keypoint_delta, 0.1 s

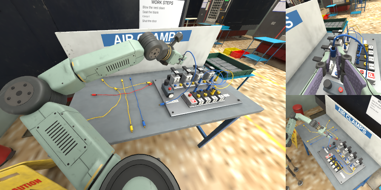R 199 211 495, 71 41 57, 54 20 -82, 12. Base. Head -4 44. Camera 493, 0 69 72, 100 0 0

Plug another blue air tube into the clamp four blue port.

R554534528503508490491501511 B500500500
